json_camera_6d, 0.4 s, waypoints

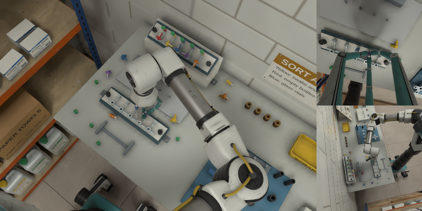R -45 26 1015, -1 38 93, 68 68 -27, 7, tips 0 -10 198, 8 5 199, -9 5 198. Base. Camera 1006, 0 -38 -92
{"arm": {"position": [-0.045, 0.026, 1.015], "rotation": [0.736, -0.624, 0.262, 0.677, 0.683, -0.273], "gripper": 0.007, "thumb": [0.000, -0.010, 0.198], "index": [0.008, 0.005, 0.199], "middle": [-0.009, 0.005, 0.198]}, "base": [0.000, 0.000, 0.000]}

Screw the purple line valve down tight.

{"arm": {"position": [-0.045, 0.025, 1.014], "rotation": [0.959, 0.266, -0.101, -0.284, 0.886, -0.367], "gripper": 0.008, "thumb": [0.000, 0.006, 0.193], "index": [-0.012, -0.006, 0.189], "middle": [0.009, -0.005, 0.190]}, "base": [-0.001, 0.000, 0.000]}
